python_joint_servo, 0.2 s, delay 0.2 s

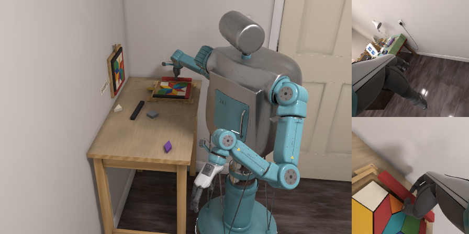R joints -40 21 87 85 18 -78 60, -147 -739 45, 2 -2 -100, -71 -71 0, 10, tips 18 29 107, 18 63 108, 6 45 63. L joints 37 26 -23 119 13 -107 44, 507 242 149, 0 0 -100, -95 -31 0, 96, tips 15 12 123, 21 -106 124, 4 -106 125. Torso joints 305. Base. Camera 1147 914 1052, -52 -67 -53, -79 62 0
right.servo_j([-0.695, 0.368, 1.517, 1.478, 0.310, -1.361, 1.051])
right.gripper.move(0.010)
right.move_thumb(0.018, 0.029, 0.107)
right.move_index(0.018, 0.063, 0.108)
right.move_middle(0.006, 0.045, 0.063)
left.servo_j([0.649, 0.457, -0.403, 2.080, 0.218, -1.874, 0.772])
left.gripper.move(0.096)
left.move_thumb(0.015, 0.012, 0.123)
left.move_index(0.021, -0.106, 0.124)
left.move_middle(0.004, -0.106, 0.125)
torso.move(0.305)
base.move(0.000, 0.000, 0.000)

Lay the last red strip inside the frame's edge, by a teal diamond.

right.servo_j([-0.695, 0.361, 1.530, 1.455, 0.359, -1.315, 1.003])
right.gripper.move(0.000)
right.move_thumb(0.019, 0.040, 0.101)
right.move_index(0.020, 0.051, 0.102)
